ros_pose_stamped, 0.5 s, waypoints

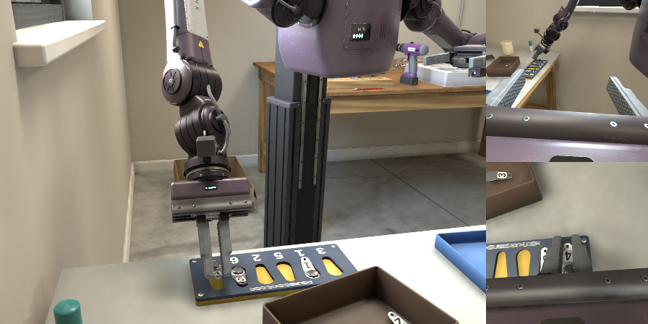R 446 -607 43, 61 -24 -75, -37 -93 0, 12. L 319 59 265, -13 -99 -7, -99 13 -8, 110. Base. Camera 896 -861 378, -79 52 -33, 55 84 0
right_pose: {position: {x: 0.4461, y: -0.6074, z: 0.0430}, orientation: {x: 0.919, y: -0.176, z: 0.345, w: 0.065}}
right_gripper: {position: 0.0125}
left_pose: {position: {x: 0.3189, y: 0.0594, z: 0.2651}, orientation: {x: 0.462, y: -0.568, z: 0.469, w: 0.494}}
left_gripper: {position: 0.1100}
base: {forward: 0.0000, left: 0.0000, turn_left: 0.000}

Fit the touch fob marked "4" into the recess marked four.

right_pose: {position: {x: 0.4454, y: -0.6071, z: 0.0325}, orientation: {x: 0.919, y: -0.176, z: 0.345, w: 0.065}}
right_gripper: {position: 0.0099}
left_pose: {position: {x: 0.3188, y: 0.0595, z: 0.2650}, orientation: {x: 0.461, y: -0.568, z: 0.470, w: 0.494}}
